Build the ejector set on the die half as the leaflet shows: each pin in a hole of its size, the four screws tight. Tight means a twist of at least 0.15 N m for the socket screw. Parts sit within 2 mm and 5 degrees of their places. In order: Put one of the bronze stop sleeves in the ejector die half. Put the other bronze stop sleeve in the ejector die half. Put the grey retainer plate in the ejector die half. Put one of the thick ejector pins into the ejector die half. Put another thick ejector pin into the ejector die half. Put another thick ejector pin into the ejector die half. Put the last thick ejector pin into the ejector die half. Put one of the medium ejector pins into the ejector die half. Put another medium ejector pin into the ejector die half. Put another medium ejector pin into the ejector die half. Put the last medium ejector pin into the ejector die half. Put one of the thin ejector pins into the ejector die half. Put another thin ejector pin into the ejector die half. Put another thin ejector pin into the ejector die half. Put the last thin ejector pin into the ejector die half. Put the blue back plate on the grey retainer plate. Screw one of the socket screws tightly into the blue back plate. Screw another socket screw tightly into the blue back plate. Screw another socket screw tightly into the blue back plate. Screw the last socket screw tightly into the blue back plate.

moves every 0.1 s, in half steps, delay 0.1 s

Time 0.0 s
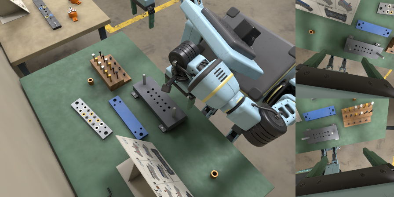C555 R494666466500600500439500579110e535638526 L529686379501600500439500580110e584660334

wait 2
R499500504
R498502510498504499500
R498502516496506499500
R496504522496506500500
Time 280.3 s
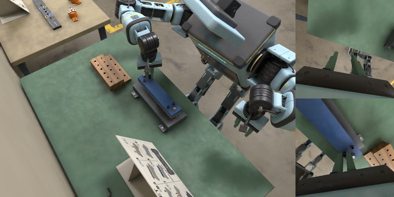C555 R499726438499600500401500484011e470680508 L592717361500600500435500576042e662689347

R500510500
hold
R499504497
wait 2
R499504497500548500500
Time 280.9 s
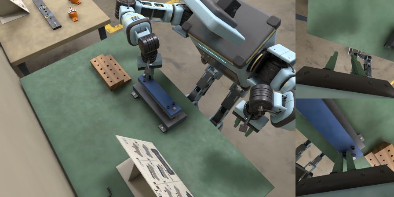C555 R499727438499600501401500484011e470681508 L592717361500600500435500576042e662689347

R499504497500596500500e504486502
R499506497500614500500
R499506497500616500500e505482504
R499506497500614500500
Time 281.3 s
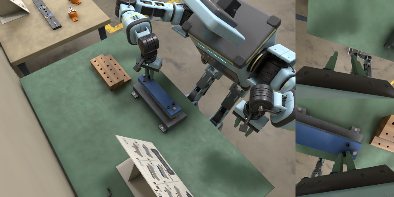C555 R499727438500600501413500549011e471679508 L592717361500600500435500576042e662689347

R499506497499614502500e506478505
R499506497499616502500
R499506497502614501500
R499506497502616501500e506482501
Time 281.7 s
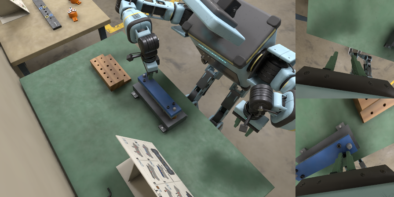C555 R499727438500600500481500598011e472675510 L592717361500600500435500576042e662689347

R499506497499614502500
R499506497499614502500e509476504
R499506497500616500500
R499506497500616500500
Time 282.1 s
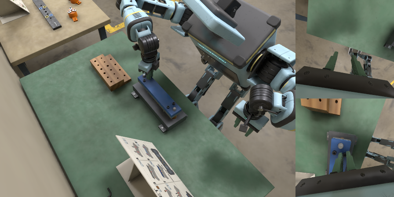C555 R499728438500600501562500578011e474670510 L592717361500600500435500576042e662689347

R499506497499614502500e511476501
R499506497499614502500
R499506497502616501500e513472500
R498506499502616501500
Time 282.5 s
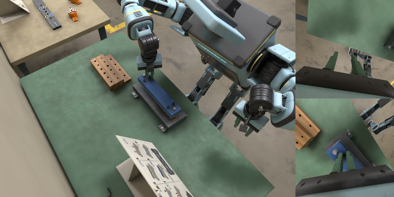C555 R500728438500600500600500504011e476665510 L592717361500600500435500576042e662689347

R498506499499614502500
R501506498499614502500e518470500
R501506498502616501500
R501506498502616501500
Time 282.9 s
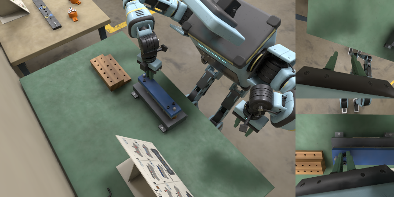C555 R500728438500600500568500426011e479659511 L592717361500600500435500576042e662689347

R500506500502614501500e522468495
R501506498500614500500
R501506498500616500500
R501504498502616501500
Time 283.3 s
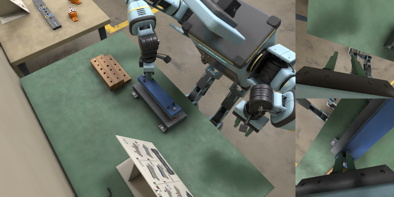C555 R500728438500600500488500401011e484652510 L592717361500600500435500576042e662689347

R501504498502606501500e512486494
R501504498500568500500
R501504498500524500500
hold
